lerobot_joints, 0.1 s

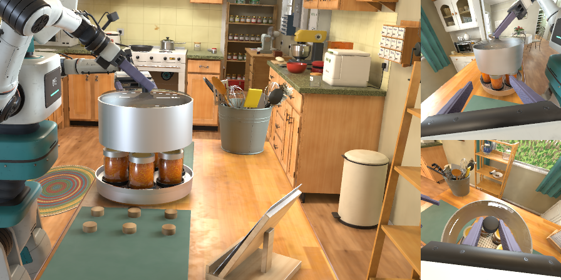R joints 151 35 -105 129 92 -63 80, 422 -43 327, 72 25 -64, 33 -94 0, 43. L joints 112 98 -106 119 -29 55 -68, 392 228 230, 29 -89 -34, -95 -31 0, 108. Torso joints 388. Camera 496 -1515 561, 8 96 -26, 100 -7 5
{"right_j1.pos": 150.6, "right_j2.pos": 34.7, "right_j3.pos": -104.8, "right_j4.pos": 129.2, "right_j5.pos": 92.2, "right_j6.pos": -63.1, "right_j7.pos": 80.4, "right_grip.pos": 34, "left_j1.pos": 111.6, "left_j2.pos": 97.6, "left_j3.pos": -106.5, "left_j4.pos": 119.0, "left_j5.pos": -28.9, "left_j6.pos": 55.5, "left_j7.pos": -67.8, "left_grip.pos": 84, "t1.pos": 387.7}

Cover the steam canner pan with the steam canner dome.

{"right_j1.pos": 150.4, "right_j2.pos": 34.8, "right_j3.pos": -104.9, "right_j4.pos": 130.2, "right_j5.pos": 91.2, "right_j6.pos": -62.9, "right_j7.pos": 81.6, "right_grip.pos": 26, "left_j1.pos": 111.6, "left_j2.pos": 97.7, "left_j3.pos": -106.5, "left_j4.pos": 119.1, "left_j5.pos": -28.9, "left_j6.pos": 55.5, "left_j7.pos": -67.9, "left_grip.pos": 84, "t1.pos": 387.9}
